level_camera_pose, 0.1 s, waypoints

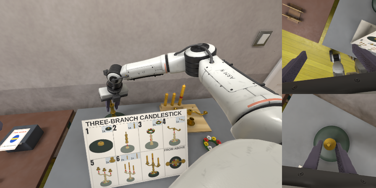R -164 460 481, -25 94 23, 87 11 48, 37. L -380 212 124, 0 100 0, 79 0 61, 128. Base. Head -38 37. Camera 596, 0 60 80, 100 0 0
R459615370475594523587511548037 L405553281500600500579500561128 B500500500 E500500

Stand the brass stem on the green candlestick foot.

R459615370476594524587510548054 B499500500 E501500
